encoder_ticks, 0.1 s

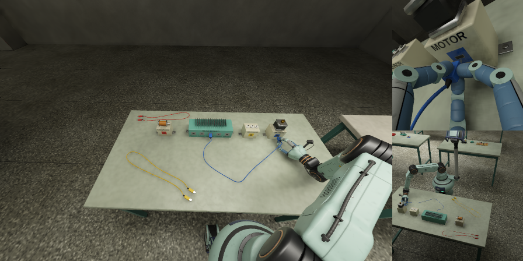R joints 51 72 85 103 79 -4, 529 -325 44, 91 38 -17, 2 -44 -90, 7, tips 0 -15 145, 7 3 143, -10 6 144. Torso joints 309. Base. Camera 46 211 736, 62 1 -78, 1 -100 0
2633,2863,3016,3217,2950,2005,7,0,-15,145,7,3,143,-10,6,144,309,0,0,2048

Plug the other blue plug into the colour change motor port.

2625,2869,3001,3221,2939,2016,0,-1,3,134,6,1,143,6,-13,128,309,0,0,2048
